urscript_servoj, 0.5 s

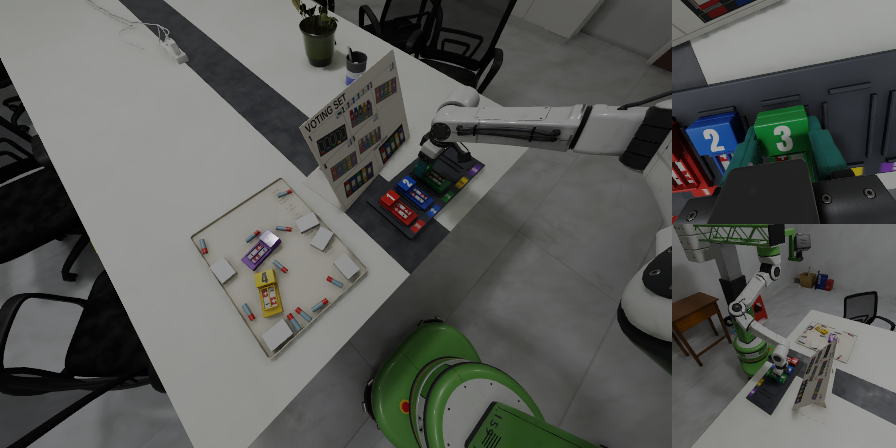R joints 93 73 -118 96 68 -65 11, 649 -389 59, 0 0 -100, 2 -100 0, 51. Torso joints 508. Base. Head -42 65. Camera 487 154 657, 31 -28 -91, -67 -74 0
servoj([1.6301, 1.2748, -2.0621, 1.6731, 1.1936, -1.1373, 0.1843])
rq_move(116)
set_torso([0.508])
set_base([0.000, 0.000, 0.0000])
set_head([-0.7330, 1.1361])

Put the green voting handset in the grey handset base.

servoj([1.6235, 1.2416, -2.0778, 1.6352, 1.1632, -1.1119, 0.1782])
rq_move(149)
set_base([0.000, 0.000, -0.0004])
set_head([-0.7333, 1.1341])
